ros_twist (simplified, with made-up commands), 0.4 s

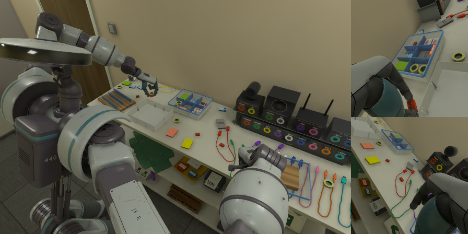R 392 -568 199, 1 -1 -100, 87 50 0, 46, tips 21 13 153, 21 103 154, 8 55 93. L 713 199 121, 0 0 -100, -76 65 0, 9, tips 21 -37 153, 24 -79 155, 8 -55 86. Base. Camera -162 -666 943, 60 46 -65, 58 -82 -5

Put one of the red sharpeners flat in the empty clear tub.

right_twist: {linear: {x: 0.000, y: 0.000, z: 0.000}, angular: {x: 0.00, y: 0.00, z: 0.00}}
right_gripper: {position: 0.046}
right_thumb: {thumb_x: 0.000, thumb_y: 0.000, thumb_z: 0.000}
right_index: {index_x: 0.000, index_y: 0.000, index_z: 0.000}
right_middle: {middle_x: 0.000, middle_y: 0.000, middle_z: 0.000}
left_twist: {linear: {x: -0.009, y: -0.065, z: 0.001}, angular: {x: 0.01, y: 0.00, z: -0.68}}
left_gripper: {position: 0.000}
left_thumb: {thumb_x: 0.000, thumb_y: 0.000, thumb_z: 0.000}
left_index: {index_x: 0.000, index_y: 0.000, index_z: 0.000}
left_middle: {middle_x: 0.000, middle_y: 0.000, middle_z: 0.000}
cmd_vel: {linear: {x: 0.000, y: 0.000}, angular: {z: 0.000}}
